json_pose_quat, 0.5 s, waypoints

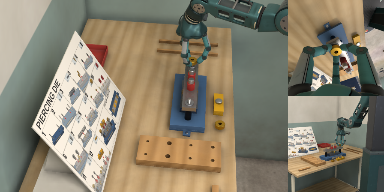R 576 83 915, -16 7 -99, -90 40 17, 26, tips 0 -22 151, 19 11 151, -18 11 151. Base. Camera -71 1180 1849, 46 -60 -66, -79 -62 0
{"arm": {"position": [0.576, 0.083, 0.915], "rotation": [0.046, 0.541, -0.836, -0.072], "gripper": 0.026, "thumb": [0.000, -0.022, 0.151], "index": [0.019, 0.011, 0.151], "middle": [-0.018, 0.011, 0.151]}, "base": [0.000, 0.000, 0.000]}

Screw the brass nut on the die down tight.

{"arm": {"position": [0.575, 0.084, 0.916], "rotation": [-0.003, -0.025, -0.996, -0.089], "gripper": 0.012, "thumb": [0.000, -0.008, 0.146], "index": [0.002, 0.001, 0.142], "middle": [-0.001, 0.000, 0.142]}}
